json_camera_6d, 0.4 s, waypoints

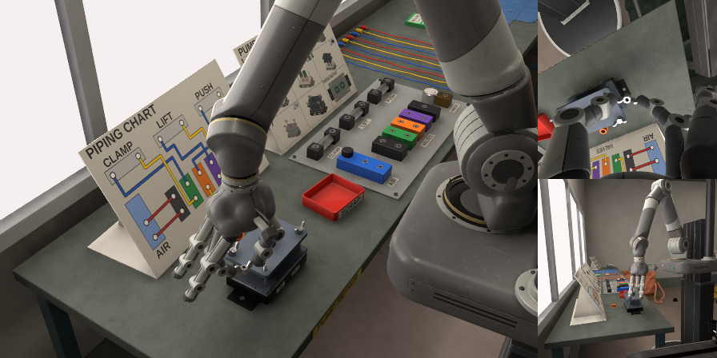R -44 148 1055, 0 80 60, -88 29 -38, 32, tips 0 -30 176, 30 114 166, 0 26 178, -30 111 168. Camera 1671, 0 -80 -60
{"arm": {"position": [-0.044, 0.148, 1.055], "rotation": [0.474, 0.526, -0.706, -0.881, 0.287, -0.377], "gripper": 0.032, "thumb": [0.000, -0.030, 0.176], "index": [0.030, 0.114, 0.166], "middle": [0.000, 0.026, 0.178], "ring": [-0.030, 0.111, 0.168]}}

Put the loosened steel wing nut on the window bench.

{"arm": {"position": [-0.115, 0.248, 1.051], "rotation": [0.450, 0.532, -0.717, -0.893, 0.276, -0.356], "gripper": 0.018, "thumb": [0.000, -0.027, 0.175], "index": [0.030, 0.113, 0.167], "middle": [0.000, 0.021, 0.177], "ring": [-0.030, 0.116, 0.164]}}
